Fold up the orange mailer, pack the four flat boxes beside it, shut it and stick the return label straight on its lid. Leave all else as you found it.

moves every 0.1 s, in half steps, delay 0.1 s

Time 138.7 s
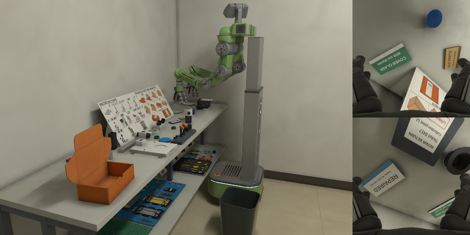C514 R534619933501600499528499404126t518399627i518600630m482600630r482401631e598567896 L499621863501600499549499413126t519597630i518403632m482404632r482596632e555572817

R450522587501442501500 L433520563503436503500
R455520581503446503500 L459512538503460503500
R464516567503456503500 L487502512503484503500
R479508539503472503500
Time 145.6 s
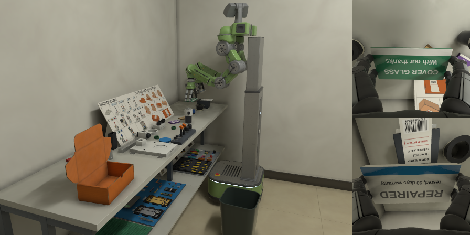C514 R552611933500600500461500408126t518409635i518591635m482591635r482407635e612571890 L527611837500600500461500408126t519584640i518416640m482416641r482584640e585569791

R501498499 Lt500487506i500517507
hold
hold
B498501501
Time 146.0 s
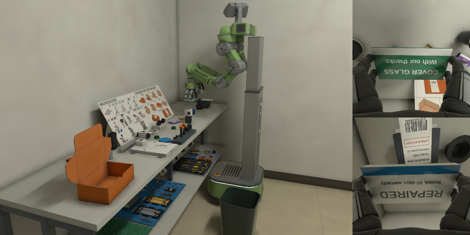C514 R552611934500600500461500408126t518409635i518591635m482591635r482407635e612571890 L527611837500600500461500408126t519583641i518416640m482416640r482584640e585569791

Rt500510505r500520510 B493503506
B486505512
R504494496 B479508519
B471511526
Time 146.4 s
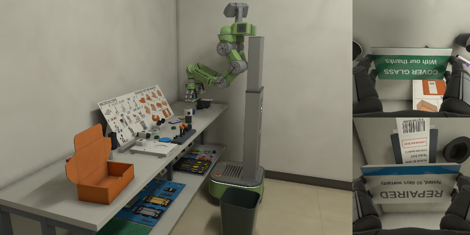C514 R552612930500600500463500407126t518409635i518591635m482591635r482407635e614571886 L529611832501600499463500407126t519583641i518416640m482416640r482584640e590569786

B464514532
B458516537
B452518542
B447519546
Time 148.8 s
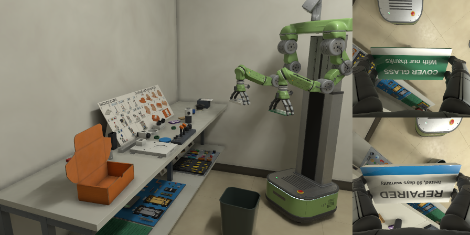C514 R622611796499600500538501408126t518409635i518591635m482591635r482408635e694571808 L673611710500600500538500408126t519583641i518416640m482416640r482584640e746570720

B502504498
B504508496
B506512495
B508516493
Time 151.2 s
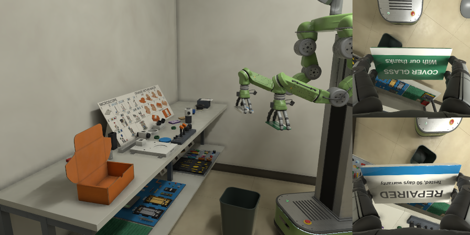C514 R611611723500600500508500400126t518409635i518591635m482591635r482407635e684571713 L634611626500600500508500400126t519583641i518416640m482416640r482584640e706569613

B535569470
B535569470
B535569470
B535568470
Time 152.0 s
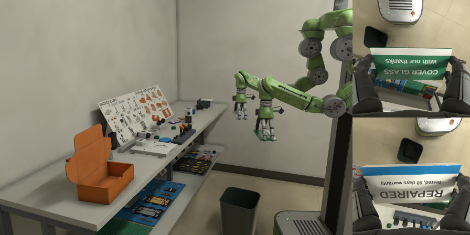C514 R595611684500600500490500400126t518409635i518591635m482591635r482407635e665571661 L600611584500600500490500400126t519583641i518416640m482416640r482584640e669569558

B534565471
Rt500509505i500481509 B533564472
B531563472
B530561473
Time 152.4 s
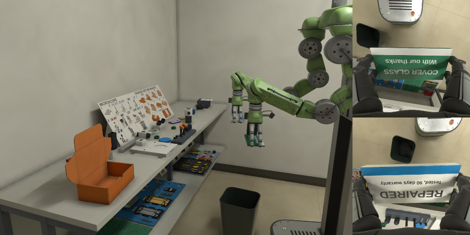C514 R586611669500600501483500401126t518409635i518591635m482591635r482407635e653571638 L584611569500600500483500401126t519583641i518416640m482416640r482584640e648569535

B530560474
B529557476
B528555476
B526552477
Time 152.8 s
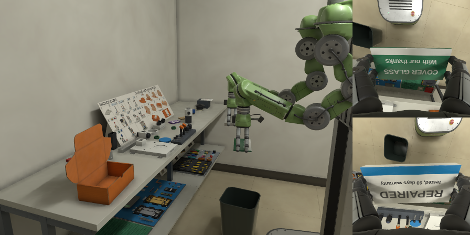C514 R576611654500600501475501403126t518409635i518591635m482591635r482407635e641571618 L566611554500600500475500403126t519583641i518416640m482416640r482584640e628569516

B525550478
B523547480
B522544481
B520540482
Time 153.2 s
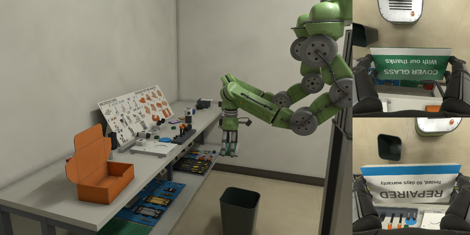C514 R566611641500600501469501405126t518409635i518591635m482591635r482407635e629571602 L549611542500600500469500405126t519583641i518416640m482416640r482584640e611569502

B518537483
B516534485
B515531487
B514527489
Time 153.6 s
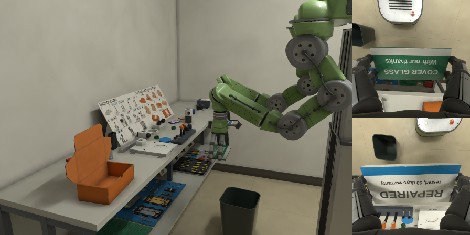C514 R560611634500600501465501406126t518409635i518591635m482591635r482407635e621571592 L539611536500600500465500406126t519583641i518416640m482416640r482584640e597569492

Lt500488505r500479508 B512523490
B510520491
B507516493
B505512495
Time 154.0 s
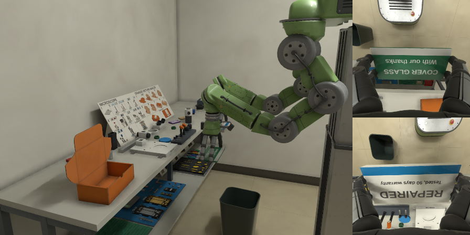C514 R555611629500600501462501408126t518409635i518591635m482591635r482407635e615571586 L531611531500600500462500408126t519583641i518415640m482416640r482584641e589569486

B504508497
hold
B502500502
B506494508
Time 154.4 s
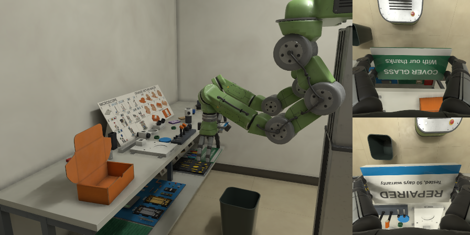C514 R553611627500600501461501408126t518409635i518591635m482591635r482407635e614571584 L529611530500600500461500408126t519583641i518415640m482416640r482584641e587569485

B513488516
B520482526
B527477534
B533471542
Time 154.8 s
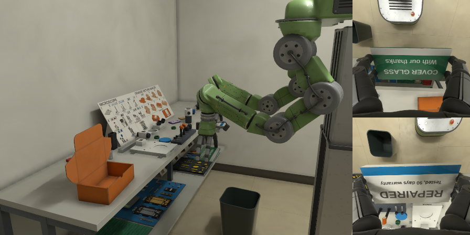C514 R544611630500600501467501406126t518409635i518591635m482591635r482407635e604571592 L525610531500600500467500406126t519583641i518415640m482416640r482584641e585570492

B539467548
B543463554
B547460559
B550458563
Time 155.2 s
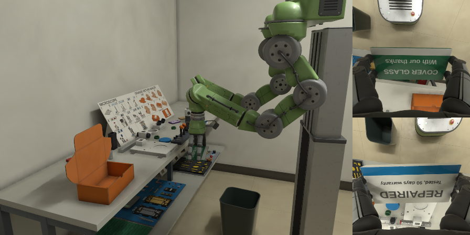C514 R518611636500600500481500402126t518409635i518591635m482591635r482407635e582571608 L514611536500600500481500402126t519583641i518415640m482416640r482584641e579570506

B553457567
B555455569
B555455569
B555455569
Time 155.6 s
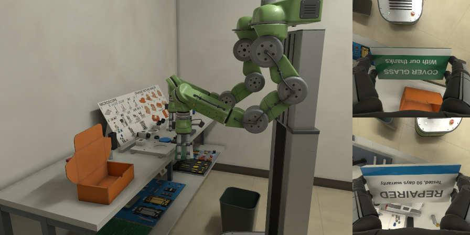C514 R478611637500600500503500400126t518409635i518591635m482591635r482407635e550571623 L496611539500600500503500400126t519583641i518415640m482416640r482584641e568570522

B554456567
Rm500483508r500521510 B552457565
B548460561
B544463556
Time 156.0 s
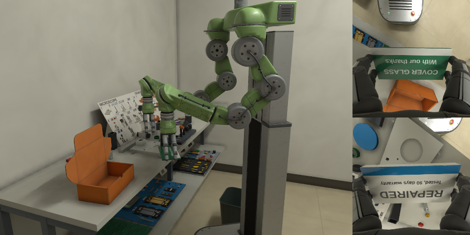C514 R447612632500600500520500402126t518409635i518591635m482591635r482408635e518571631 L482611538501600500520500402126t519583641i518415640m482416640r482584641e554569535

B539467550
B534470543
B529475537
B522480529
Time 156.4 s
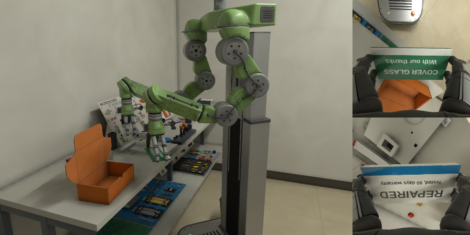C514 R421612622500600500535500406126t518409635i518591635m482591635r482408635e495571632 L470611535501600500535500406126t519583641i518415640m482416640r482584641e544569542

B515486521
B509491512
hold
hold
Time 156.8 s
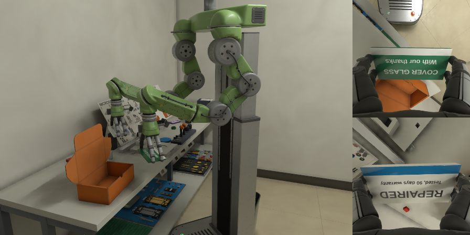C514 R414612619500600500539500408126t518409635i518591635m482591635r482408635e488571632 L466611534501600500539500408126t519583641i518415640m482416640r482584641e540569544

hold
hold
hold
hold
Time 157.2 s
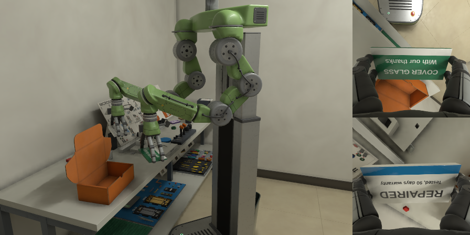C514 R415611619500600500539501408126t518409635i518591635m482591635r482408635e488571632 L467611534500600500539500408126t519583641i518415640m482416640r482584641e540569544

hold
hold
hold
L489500497500506500500
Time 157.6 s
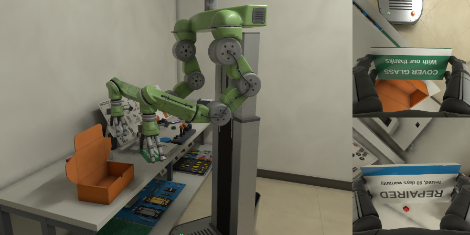C514 R414611619500600500539500408126t518409635i518591635m482591635r482408635e487571632 L467611534501600500539500408126t519583641i518415640m482416640r482584641e540569544

L473504495500512500500
L454508491500520500500
L438510489500526500500
L423512488500532503500
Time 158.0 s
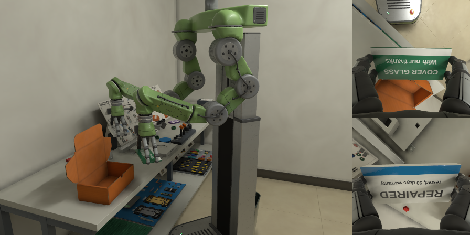C514 R414611619500600500539500408126t518409635i518591635m482591635r482408635e487571632 L459612532501600500529500404126t519583641i518415640m482416640r482584641e531569543

L413514486500536503500
L404514483500540503500
L400514481500542503500
L399516482500542503500
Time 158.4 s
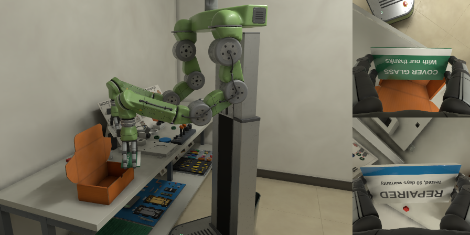C514 R414611619500600500539500408126t518409635i518591635m482591635r482408635e488571632 L440616529501600500502500400126t519583641i518415640m482416640r482584641e512567540

L403514484500542503500
L425510488500532503500
L449506490500522506500
L472504493500514506500
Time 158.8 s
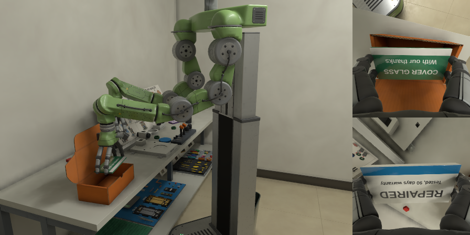C514 R414612619500600500539500408126t518409635i518591635m482591635r482408635e488571632 L421619526502600500476501403126t519583641i518415640m482416640r482584641e497561538

L489500497
L499498499499502501500
hold
hold
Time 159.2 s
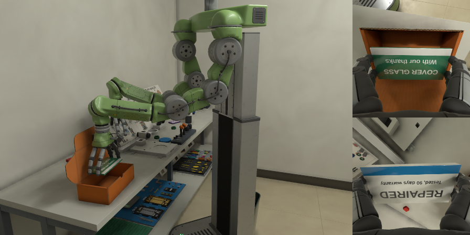C514 R414611619500600500539500408126t518409635i518591635m482591635r482408635e488571632 L419619526500600500471500404126t519583641i518415640m482416640r482584641e495561537

Rt500508504r500522510 L500530500
L500560500
L501574501
L503572500501500501500
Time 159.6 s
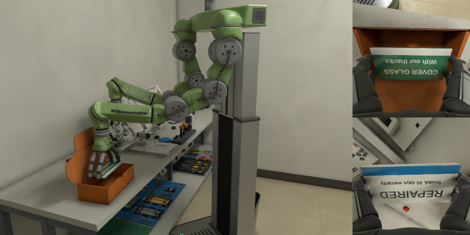C514 R414611619500600500539500408126t518409634i518591635m482591635r482408635e488571632 L418628526500600500471500404126t519583641i518415640m482416640r482584641e495564537

L503570500
L503564500
L503550500
L503532500t500491503i500513505m500514505r500484506
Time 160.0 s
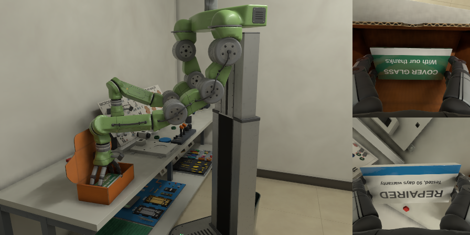C514 R414611619500600500539500408126t518409634i518591635m482591635r482408634e488571632 L418642526500600500471500404126t519583641i518415640m482416640r482584641e493566537

L503516500t500497501i500504502m500505502r500495502
Lt500501500i500499500m500499500r500501500
Lt500501499i500499499m500499499r500501499
L504504499t500501499i500499499m500499499r500501499
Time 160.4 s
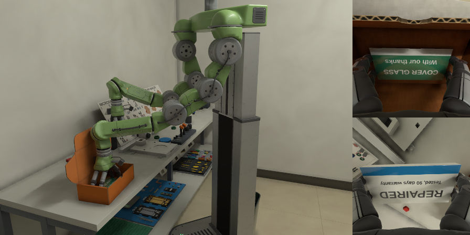C514 R415611619500600500539500408126t518409634i518591635m482591635r482408634e488571632 L418645526500600500471500404126t519585640i518413639m482413639r482586639e493566537

Lt500502498i500499498m500499498r500502498
Lt500506496i500495496m500495496r500505496
L504502499t500507495i500494496m500494496r500506495
Ri500482509m500484508r500523511 Lt500507495i500494496m500494496r500507495
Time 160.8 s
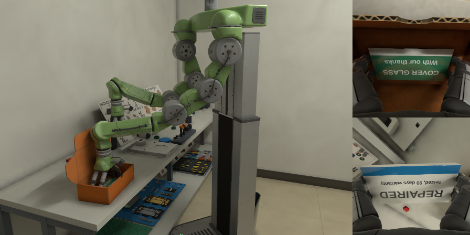C514 R414611619500600500539500408126t518409634i518591635m482591635r482408634e488571632 L418646526500600500471500404126t519589636i518410636m482411636r482589637e493566537

Lt500503498i500498499m500498499
Lt500500501i500501500r500501499
Lt500498501r500500501
Lt500498501
Lm500501500
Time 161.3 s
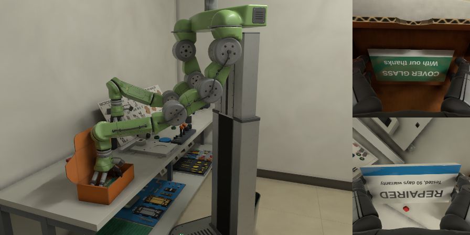C514 R414611619500600500539500408126t518409634i518591635m482591635r482408635e488571632 L418646526500600500471500404126t519592635i518409635m482408635r482592635e493566537

Li500499500r500499500
R503498497 L503494500
R509498486500502500500 L503468500
R517498471 L503440500
R527500453500504500500 L503416500m500499500
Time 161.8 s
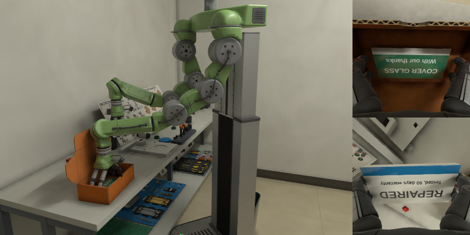C514 R416612616500600500538500408126t518409634i518591635m482591635r482408635e488571632 L418639526499600500471500404126t519592635i518408635m482409635r482591635e495566537

R535502437500506500500 L504406499
R542506422500508500500 L513402499
R547506410500508500500 L528406498
R549506403499508501500 L562430494
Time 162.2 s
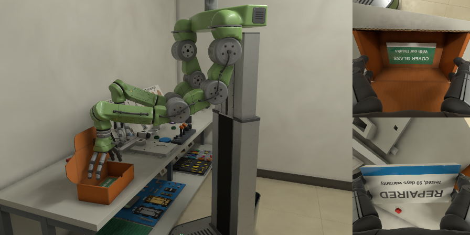C514 R424613600500600501533501406126t518409634i518591635m482591635r482408635e492573629 L421620526499600500471500404126t519592635i518408635m482408635r482592635e498563538

R550506398497510500500 L595456490
R546506397497514500500 L616478490e595510507
R536506395499520499500 L621484488
R522508392499532499500 L621488488
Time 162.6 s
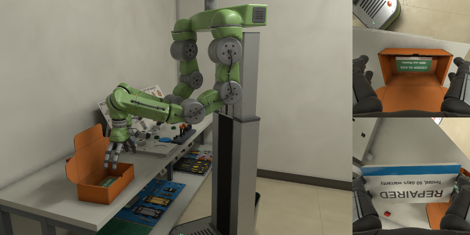C514 R433615578500600501523501403126t518409634i518591635m482591635r482408635e491575623 L443613524498600500471500404126t519592635i518408635m482408635r482592635e518566539

R506510390497542500500 L616492490
R494510388499548501500 L611492490
R487508389497548500500 L598492491
R474506393497538500500 L562496496
